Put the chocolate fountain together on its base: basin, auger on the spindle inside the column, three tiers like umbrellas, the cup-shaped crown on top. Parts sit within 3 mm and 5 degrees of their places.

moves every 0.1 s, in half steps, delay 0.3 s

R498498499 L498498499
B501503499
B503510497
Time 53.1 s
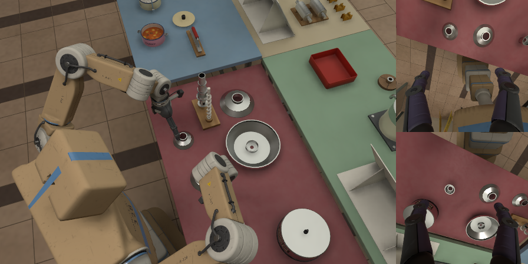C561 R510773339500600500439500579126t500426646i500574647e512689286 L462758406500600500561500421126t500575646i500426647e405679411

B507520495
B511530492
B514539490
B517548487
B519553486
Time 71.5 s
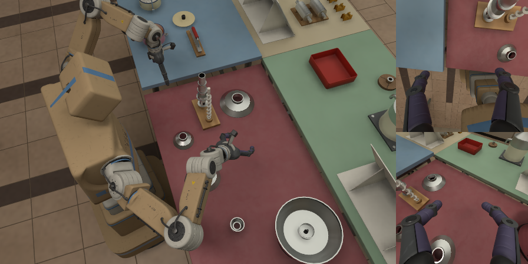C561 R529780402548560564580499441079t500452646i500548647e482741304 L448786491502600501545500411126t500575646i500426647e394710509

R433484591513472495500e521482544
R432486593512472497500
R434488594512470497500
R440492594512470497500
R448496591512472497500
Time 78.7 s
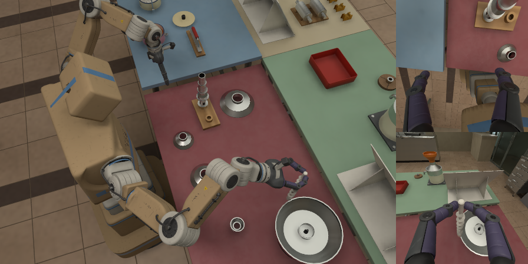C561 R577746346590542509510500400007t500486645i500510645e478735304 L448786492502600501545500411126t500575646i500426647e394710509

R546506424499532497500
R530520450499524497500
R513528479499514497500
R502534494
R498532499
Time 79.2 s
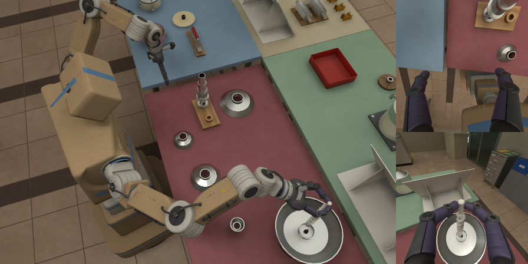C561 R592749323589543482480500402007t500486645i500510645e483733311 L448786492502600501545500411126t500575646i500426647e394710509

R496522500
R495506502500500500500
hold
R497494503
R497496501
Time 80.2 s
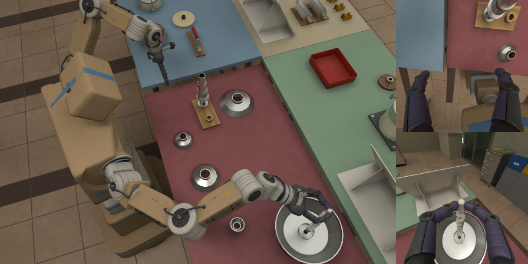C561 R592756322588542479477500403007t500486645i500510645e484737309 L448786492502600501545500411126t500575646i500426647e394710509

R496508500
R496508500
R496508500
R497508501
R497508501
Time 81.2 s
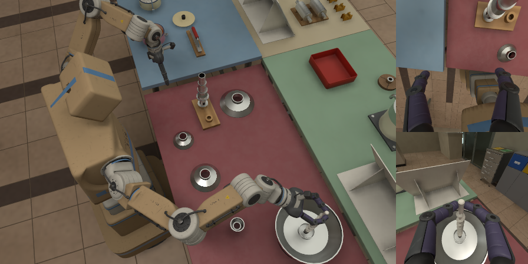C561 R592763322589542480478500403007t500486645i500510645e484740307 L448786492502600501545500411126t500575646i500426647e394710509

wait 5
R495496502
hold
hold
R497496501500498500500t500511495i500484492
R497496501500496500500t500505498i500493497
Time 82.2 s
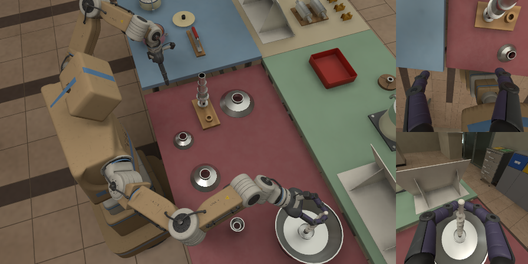C561 R592763322589542480478500403007t500486645i500510645e484741307 L448786492502600501545500411126t500575646i500426647e394710509

Rt500499500i500501500
R493496501t500497500i500503500
R482492507498496499500t500495500i500504500
R467486516498494499500t500485500i500516500
R445486537501486498500t500474500i500528500e479502474
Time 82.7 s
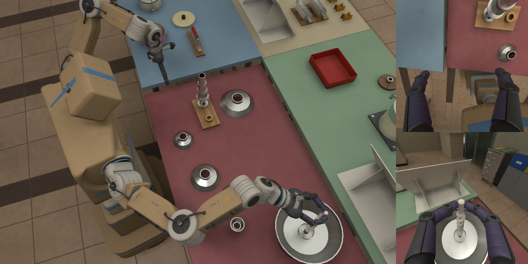C561 R592763322589542481479500402010t500485646i500511646e483741306 L448786491502600501545500411126t500575646i500426647e394710509

R430490562501476498500t500466501i500536501
R429500580500472500500t500474500i500531500
R437510593500470500500i500520500
R448518597500470500500
R453522600500472500500t500498500
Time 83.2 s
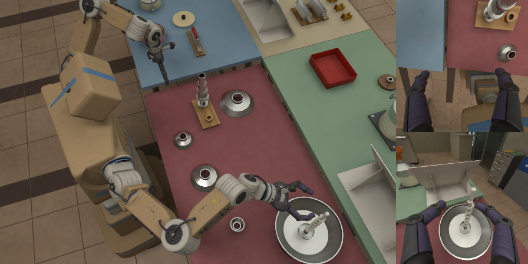C561 R578762335591540495494500400079t500450647i500546647e478743299 L448786491502600501545500411126t500575646i500426647e394710509

R452526601501472503500
R452526603502470501500e510492513
R452526601500472500500
R451526601500472500500
R448528602502472501500
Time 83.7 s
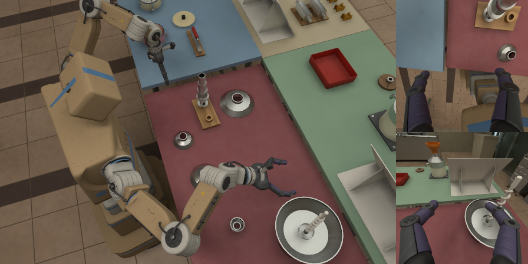C561 R566768361590540517519500402094t500445646i500555647e479744300 L448786492502600501545500411126t500575646i500426647e394710509

R448526597502472501500
R444526596500472500500e519492528
R442526595501472498500e519490532
R441526592501474498500
R438526593502474501500
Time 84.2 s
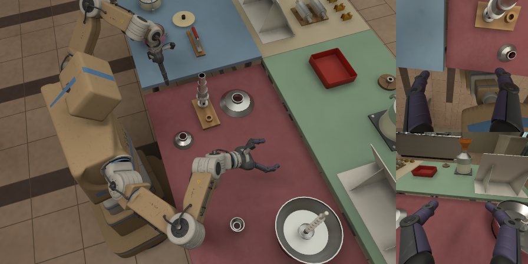C561 R553776387583540538542500409094t500444646i500555647e484742306 L448786492502600501545500411126t500575646i500426647e394710509

R435526592502474501500
R434524589501474498500
R432526588501474498500e524498550
R430524588503474499500e525500554
R427522584503474499500e524504556
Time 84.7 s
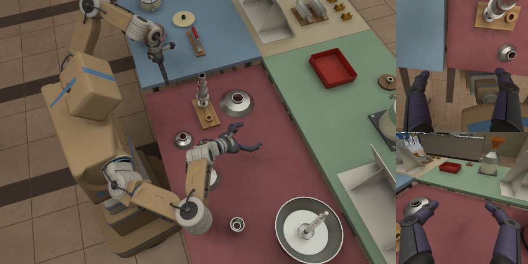C561 R538784411573539556561500421094t500444646i500555646e490740317 L448786492502600501545500411126t500575646i500426647e394710509

R424522585501474498500e523508562
R422522582501474498500e522512566
R420522581503476499500e519516567
R419520578503476499500e517518568
R419518577503476499500e515524567
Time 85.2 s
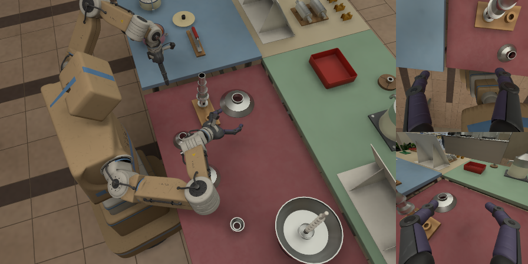C561 R519791433559538571577499436094t500444646i500555646e496740333 L448786492502600501545500411126t500575646i500426647e394710509

R419518577503476499500e512528568
R421520579503476499500e510534569
R429522580503476499500e507540566
R438522580503476499500e503544558
R461516562503480499500e502534542
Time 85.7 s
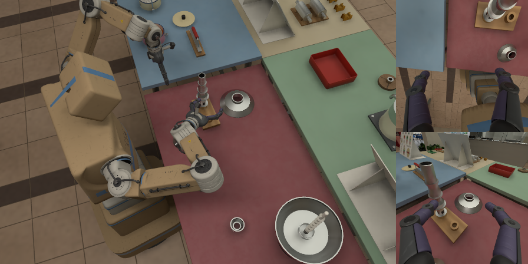C561 R499797454544536582588500453094t500444646i500555646e499745352 L448786492502600501545500411126t500575646i500426647e394710509

R481512544503486499500
R495504522
R498498506500496500500
R498496499500498500500
hold
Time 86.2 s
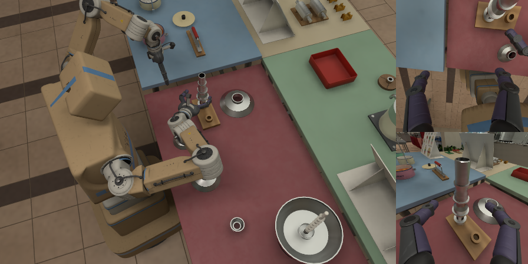C561 R490801469532534588594500466094t500444646i500555646e499752363 L448786492502600501545500411126t500575646i500426647e394710509

R499500502t500508500i500494500
R504504515t500514500i500488500
R511510531i500488500
R515514541i500488500
R515514541i500488500
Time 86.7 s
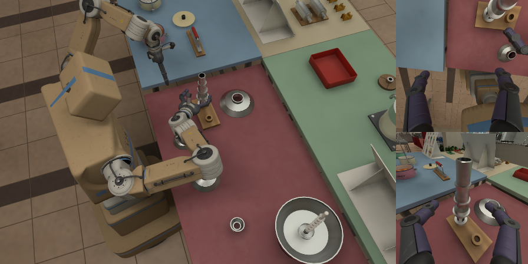C561 R490802470532534588594500467083t500451646i500550646e499752364 L448786492502600501545500411126t500575646i500426647e394710509

R512512533502500501500t500502500i500488500
R509508525t500504500i500488500
R504504517t500511500i500488500
R503500508t500512500i500488500
Rt500512500i500495500
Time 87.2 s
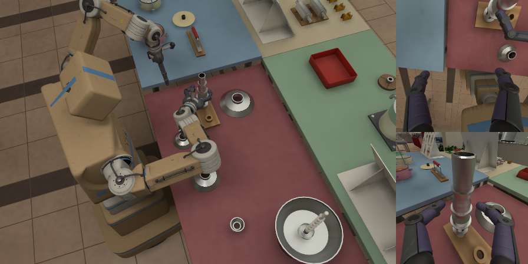C561 R494806480531534589594500467057t500460646i500533647e498757371 L448786492502600501545500411126t500575646i500426647e394710509

R498498499t500511500i500499500
Rt500504499i500492498
R498496499t500510496i500478492
R499490497t500517492i500465484
R499480497t500521492i500466484
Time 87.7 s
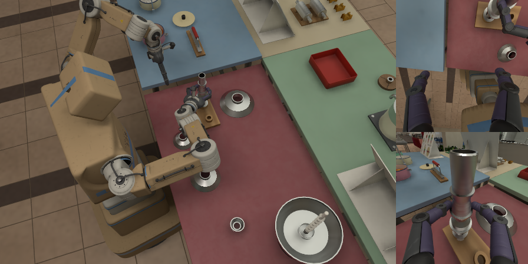C561 R495806482531534589594500467036t500474647i500526647e497757372 L448786492502600501545500411126t500575646i500426647e394710509

R498466499t500524491i500467484
R496458498i500467485
R497458497
R499464497
hold
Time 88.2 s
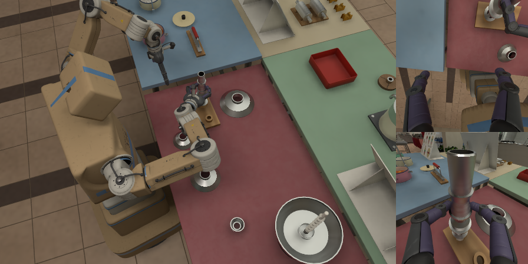C561 R495802481531534589594500467032t500473645i500522646e497754371 L448786492502600501545500411126t500575646i500426647e394710509

R498490499
hold
hold
hold
hold
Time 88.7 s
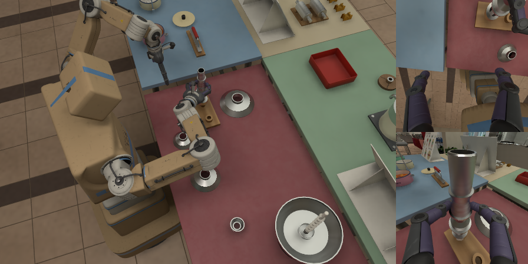C561 R495797481531534589594500467032t500473645i500522646e497751371 L448786492502600501545500411126t500575646i500426647e394710509

R499496497
R500496496
hold
R499496497
hold
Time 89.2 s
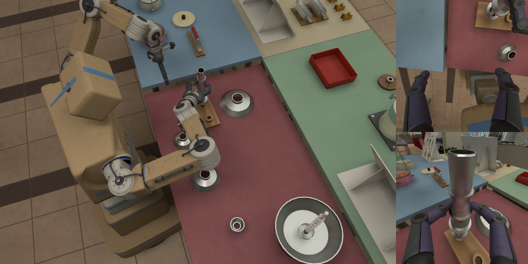C561 R495797481531534589594500466032t500473645i500522646e497751370 L448786492502600501545500411126t500575646i500426647e394710509

hold
R507488488500504500500
R518478473500508500500
R536464452500512500500
R552452435500518500500
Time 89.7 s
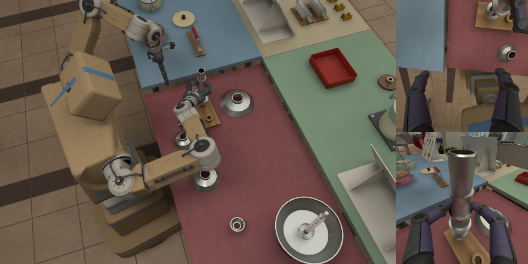C561 R496797481532534588594500466032t500473645i500522646e497751370 L448786492502600501545500411126t500575646i500426647e394710509

R560444426500522500500
R563440423500522500500
R563442425500522500500e493458440
R563440423500524500500
R560438421498524499500
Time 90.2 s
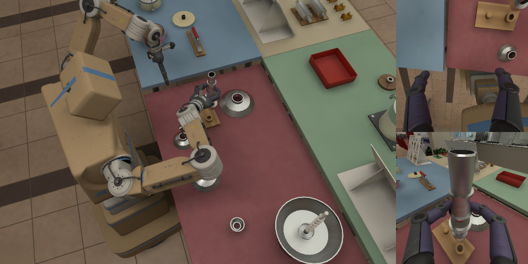C561 R509786465545534583588500452032t500473645i500522646e498743356 L448786492502600501545500411126t500575646i500426647e394710509

R557438422498524499500
R558434420500524500500
R555434421500524500500
R551434422500524500500e475468457
R552430420500524500500
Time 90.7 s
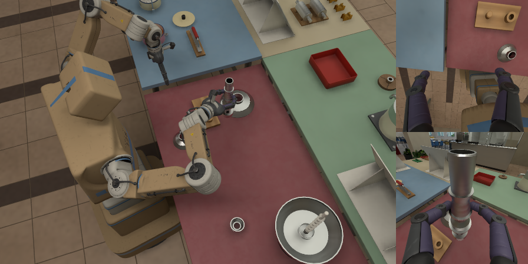C561 R525771444561534572576500435032t500473645i500522646e494733340 L448786492502600501545500411126t500575646i500426647e394710509

R550430419498524499500
R549428421498526499500
R549428421500526500500
R546430422500524500500
R545434419500524500500
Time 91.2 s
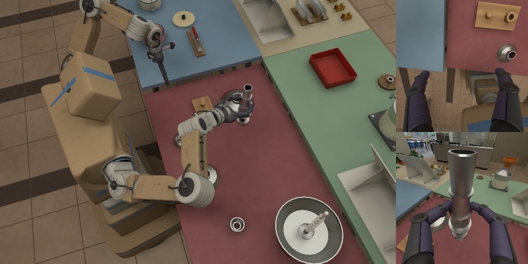C561 R539754423574534558561500421032t500473645i500522646e488727328 L448786492502600501545500411126t500575646i500426647e394710509

R546434417500524500500e479482482
R545438415498526499500
R546442413498526499500
R546448413500524500500
R546450413501524498500
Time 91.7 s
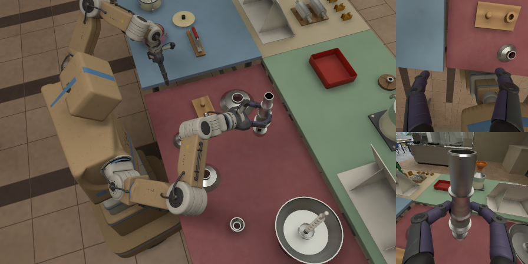C561 R553738401585535541543500410032t500473645i500522646e482723322 L448786492502600501545500411126t500575646i500426647e394710509

R545454410501526498500
R544458408498526499500
R545460404498526499500
R545466404499526497500e494492499
R545470404501524498500
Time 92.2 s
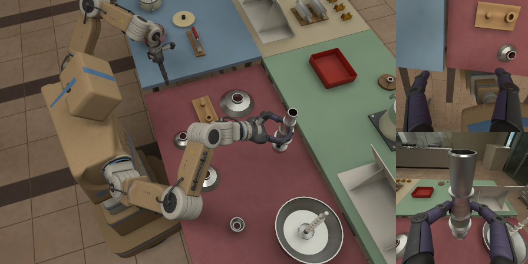C561 R565728380591535524525501403032t500473645i500522646e480722319 L448786491502600501545500411126t500575646i500426647e394710509

R545472404501524498500
R544476401498526499500
R544478401499526497500
R546480402499526497500
R545484404499526497500
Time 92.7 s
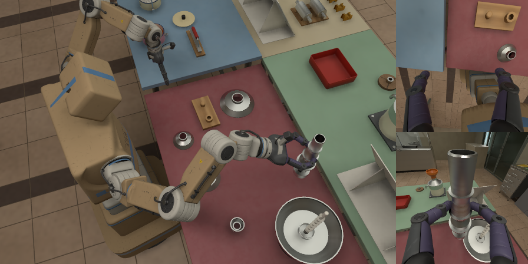C561 R579721351593536501501501400032t500473645i500522646e479721318 L448786491502600501545500411126t500575646i500426647e394710509

R543490410498526499500
R537496418499526497500
R525506447499518497500
R510512476499512497500
R501506494
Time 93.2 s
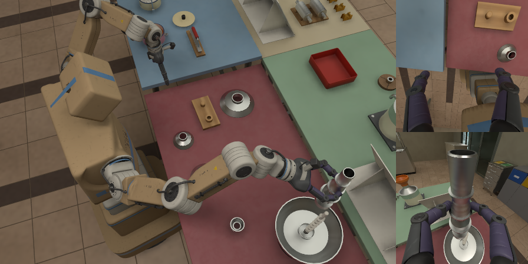C561 R591719325591536481479500402032t500473645i500522646e482720326 L448786492502600501545500411126t500575646i500426647e394710509

hold
R495496502
hold
hold
hold
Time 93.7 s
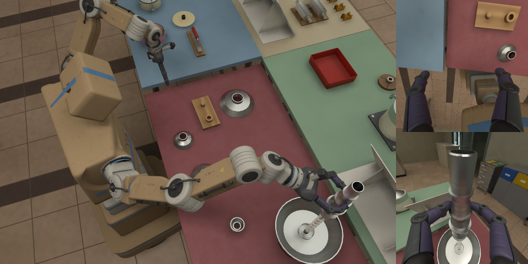C561 R593721321590535476474500403032t500473645i500522646e483721326 L448786492502600501545500411126t500575646i500426647e394710509

hold
R494494504
R491494505
hold
hold
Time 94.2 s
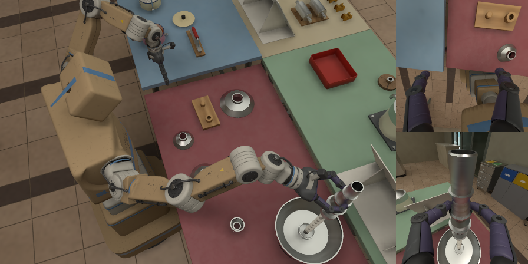C561 R593721322591535476474500403032t500473645i500522646e483721326 L448786492502600501545500411126t500575646i500426647e394710509

R496496500
hold
R495500502
R493510501
R492524499
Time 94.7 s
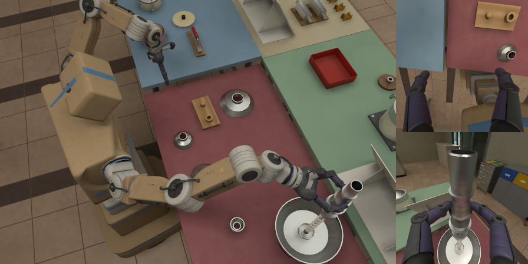C561 R593721322591535476474500403032t500473645i500522646e483721326 L448786492502600501545500411126t500575646i500426647e394710509

R493542497
R494552499
R495554502
R497560503
R497570503
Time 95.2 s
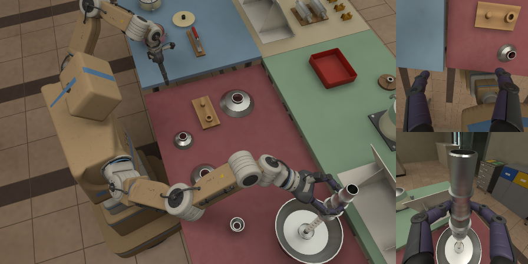C561 R592728322591535475474500404032t500473645i500522646e483724320 L448786491502600501545500411126t500575646i500426647e394710509

R496580500
R496586500
R496586500e503536477
R497586501
R497584501
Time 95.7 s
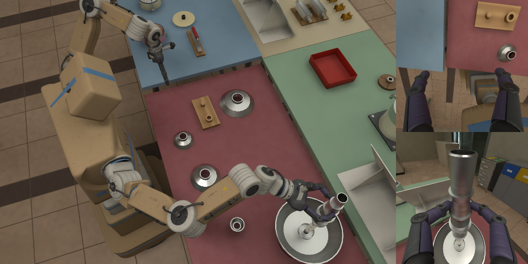C561 R592750322591535475474500404032t500473645i500522646e484736309 L448786491502600501545500411126t500575646i500426647e394710509

R496588500
R496582500e505544487
R496576500
R496560500
R495544502
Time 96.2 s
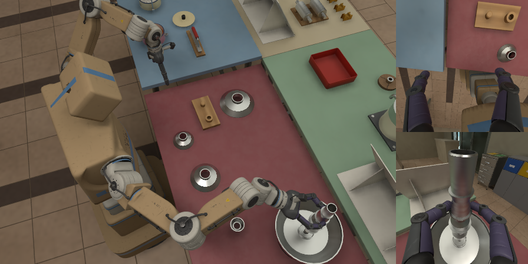C561 R592774322590535475474500404032t500473645i500522646e484747304 L448786492502600501545500411126t500575646i500426647e394710509

R495532502
R495524502
R496520500
R497512501
R497506501
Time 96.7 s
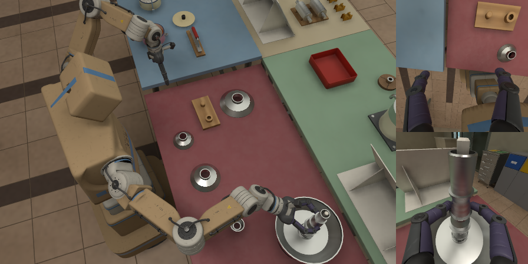C561 R592786322590535475474500404032t500473645i500522646e484752303 L448786492502600501545500411126t500575646i500426647e394710509

hold
R496498500
hold
hold
R497494501
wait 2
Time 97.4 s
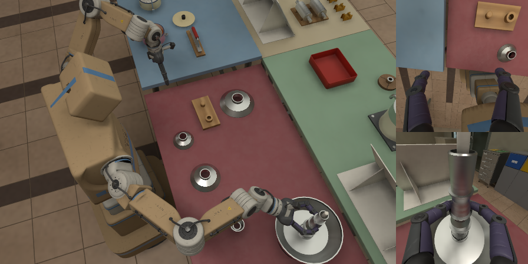C561 R592789322591535476474500403032t500473645i500522646e484753303 L448786492502600501545500411126t500575646i500426647e394710509

hold
R496498500500498500500t500515496i500477491
R496500500500496500500t500504499i500494498
Rt500498500i500501500
R495498502t500497500i500503500
R482494507500498500500t500494500i500508500e497510492
